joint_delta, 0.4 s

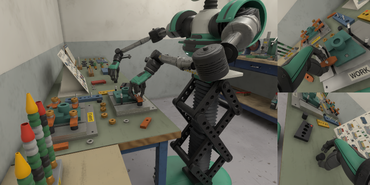R joints 46 80 -69 62 140 -60 -94, 414 -538 34, 4 4 -100, 62 78 6, 38, tips 15 21 124, 23 73 125, 6 73 126, -10 40 67, -22 39 60. L joints 66 28 -92 117 26 -88 92, 400 -10 70, 1 -2 -100, -100 -2 -1, 21, tips 15 -28 125, 23 -63 126, 7 -64 125, -10 -42 56, -22 -42 51. Torso joints 344. Base. Camera 650 775 381, -29 -90 -33, -95 32 -1

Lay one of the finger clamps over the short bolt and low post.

R495492500488503501491501t500500500i500500500m500500500r500500500l500500500 L494500496495492506501501t500501500i500499500m500499500r500501500l500500500 B500500500
